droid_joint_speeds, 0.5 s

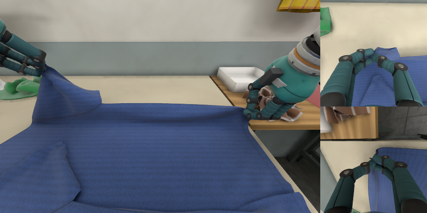R joints 68 69 -77 119 53 -66 -106, 465 -235 859, 40 1 -91, -91 0 -40, 0, tips 0 -4 141, 12 6 144, -12 7 145. L joints 58 82 -56 127 -127 63 -26, 487 276 960, 59 -7 -80, -9 -100 2, 0, tips 0 4 141, 12 -8 145, -12 -6 144. Torso joints 485. Base. Head 0 35. Camera 196 0 1058, 81 0 -58, 0 -100 0

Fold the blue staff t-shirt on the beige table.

[-0.11, 0.08, 0.01, 0.25, -0.39, -0.03, 0.26, 1.00, 0.000, 0.000, 0.000, 0.000, 0.000, 0.000, 0.000, 0.000, 0.000, -0.15, 0.27, 0.10, 0.36, -0.22, -0.11, 0.23, 1.00, 0.000, 0.000, 0.000, 0.000, 0.000, 0.000, 0.000, 0.000, 0.000, 0.000, 0.000, 0.000, 0.000, 0.00, 0.00]
